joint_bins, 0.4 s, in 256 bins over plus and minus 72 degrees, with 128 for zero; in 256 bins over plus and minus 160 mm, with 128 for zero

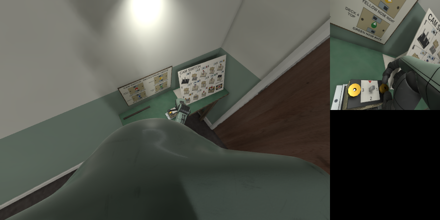R joints 34 -1 95 12 -57 -19, 523 -230 73, 3 -1 -100, 95 -31 3, 4, tips 12 40 128, 31 72 132, 8 54 84, -13 50 75. Torso joints 805. Camera 91 -14 965, 44 -10 -89, -22 -98 0

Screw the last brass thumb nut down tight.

128 128 128 128 128 128 21 124 120 129 131 137 130 128 128 128 128 128 128 128
